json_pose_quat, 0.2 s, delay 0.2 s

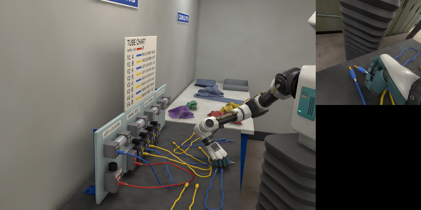R 169 -374 840, -37 -6 -93, -16 99 0, 0, tips 18 38 105, 20 53 107, 6 44 71, -10 40 63, -21 40 57. Base. Camera 814 812 1510, -22 -94 -26, -97 22 3
{"arm": {"position": [0.169, -0.374, 0.840], "rotation": [0.190, 0.078, -0.979, 0.015], "gripper": 0.000, "thumb": [0.018, 0.038, 0.105], "index": [0.020, 0.053, 0.107], "middle": [0.006, 0.044, 0.071], "ring": [-0.010, 0.040, 0.063], "little": [-0.021, 0.040, 0.057]}, "base": [0.000, 0.000, 0.000]}

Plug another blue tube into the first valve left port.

{"arm": {"position": [0.168, -0.374, 0.858], "thumb": [0.020, 0.052, 0.097], "index": [0.022, 0.039, 0.098], "middle": [0.006, 0.044, 0.066], "ring": [-0.010, 0.040, 0.058], "little": [-0.021, 0.041, 0.054]}}
